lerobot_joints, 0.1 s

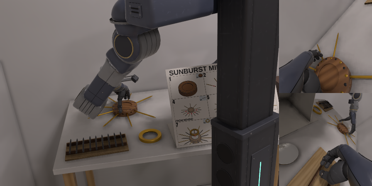R joints 89 73 -110 80 116 -64 -93, 370 -379 868, 0 1 -100, 29 96 1, 10, tips 15 34 125, 24 59 125, 7 60 125, -10 40 66, -21 39 59. L joints 19 45 -68 63 46 -48 -9, 576 12 831, 0 0 -100, -72 69 0, 96, tips 15 26 114, 21 -120 115, 3 -121 116, -13 -121 113, -28 -117 93. Torso joints 647. Base. Camera -626 634 1479, 79 -47 -40, -54 -84 -9
{"right_j1.pos": 88.5, "right_j2.pos": 72.6, "right_j3.pos": -110.5, "right_j4.pos": 79.8, "right_j5.pos": 116.3, "right_j6.pos": -63.7, "right_j7.pos": -93.4, "right_grip.pos": 11, "right_thumb_x.pos": 15.2, "right_thumb_y.pos": 34.5, "right_thumb_z.pos": 124.5, "right_index_x.pos": 23.8, "right_index_y.pos": 59.3, "right_index_z.pos": 125.2, "right_middle_x.pos": 6.8, "right_middle_y.pos": 59.8, "right_middle_z.pos": 125.4, "right_ring_x.pos": -10.2, "right_ring_y.pos": 40.0, "right_ring_z.pos": 65.8, "right_little_x.pos": -21.1, "right_little_y.pos": 39.5, "right_little_z.pos": 59.1, "left_j1.pos": 18.7, "left_j2.pos": 44.8, "left_j3.pos": -67.7, "left_j4.pos": 62.7, "left_j5.pos": 46.1, "left_j6.pos": -48.1, "left_j7.pos": -8.8, "left_grip.pos": 100, "left_thumb_x.pos": 14.5, "left_thumb_y.pos": 26.2, "left_thumb_z.pos": 114.4, "left_index_x.pos": 21.0, "left_index_y.pos": -120.0, "left_index_z.pos": 115.1, "left_middle_x.pos": 3.5, "left_middle_y.pos": -120.5, "left_middle_z.pos": 116.4, "left_ring_x.pos": -12.5, "left_ring_y.pos": -120.6, "left_ring_z.pos": 112.7, "left_little_x.pos": -28.1, "left_little_y.pos": -116.8, "left_little_z.pos": 92.6, "t1.pos": 647.4, "forward.pos": 0.0, "left.pos": 0.0, "turn_left.pos": 0.0}

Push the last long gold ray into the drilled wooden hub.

{"right_j1.pos": 91.5, "right_j2.pos": 73.2, "right_j3.pos": -109.0, "right_j4.pos": 73.5, "right_j5.pos": 118.5, "right_j6.pos": -66.9, "right_j7.pos": -97.2, "right_grip.pos": 10, "right_thumb_x.pos": 15.0, "right_thumb_y.pos": 34.3, "right_thumb_z.pos": 124.5, "right_index_x.pos": 23.8, "right_index_y.pos": 59.1, "right_index_z.pos": 125.2, "right_middle_x.pos": 6.8, "right_middle_y.pos": 59.9, "right_middle_z.pos": 125.4, "right_ring_x.pos": -10.4, "right_ring_y.pos": 40.1, "right_ring_z.pos": 65.3, "right_little_x.pos": -20.9, "right_little_y.pos": 39.6, "right_little_z.pos": 58.8, "left_j1.pos": 18.5, "left_j2.pos": 44.8, "left_j3.pos": -67.7, "left_j4.pos": 62.8, "left_j5.pos": 45.5, "left_j6.pos": -48.1, "left_j7.pos": -8.0, "left_grip.pos": 100, "left_thumb_x.pos": 15.5, "left_thumb_y.pos": 14.2, "left_thumb_z.pos": 122.4, "left_index_x.pos": 21.1, "left_index_y.pos": -108.0, "left_index_z.pos": 123.1, "left_middle_x.pos": 4.5, "left_middle_y.pos": -108.5, "left_middle_z.pos": 124.4, "left_ring_x.pos": -12.5, "left_ring_y.pos": -109.5, "left_ring_z.pos": 120.7, "left_little_x.pos": -28.1, "left_little_y.pos": -104.8, "left_little_z.pos": 101.6, "t1.pos": 646.7, "forward.pos": -0.1, "left.pos": 0.0, "turn_left.pos": 0.0}
